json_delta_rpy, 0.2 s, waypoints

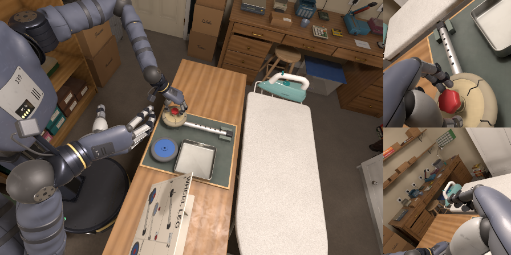R 439 -59 491, -2 96 -27, 100 4 7, 96, tips 15 -12 123, 21 106 124, 4 106 125, -13 107 122, -28 104 102. L 534 250 110, -1 1 -100, -100 5 1, 45, tips 15 -17 124, 24 -76 125, 7 -77 126, -10 -40 63, -22 -40 57. Camera 576 -346 888, 5 55 -83, 99 8 11

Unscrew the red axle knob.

{"right": {"position": {"x": 1.0, "y": -0.6, "z": 0.0}, "rotation": {"roll": 0.0, "pitch": 0.1, "yaw": 0.0}}, "left": {"position": {"x": 1.4, "y": 0.0, "z": 0.9}, "rotation": {"roll": -0.6, "pitch": -0.3, "yaw": -28.5}, "grip": 0.46, "thumb": {"thumb_x": -0.5, "thumb_y": 0.8, "thumb_z": 0.0}, "index": {"index_x": 0.0, "index_y": -0.3, "index_z": 0.0}, "middle": {"middle_x": 0.0, "middle_y": 0.1, "middle_z": 0.0}, "ring": {"ring_x": 0.0, "ring_y": 0.0, "ring_z": 2.6}, "little": {"little_x": 0.0, "little_y": 0.0, "little_z": 2.0}}}
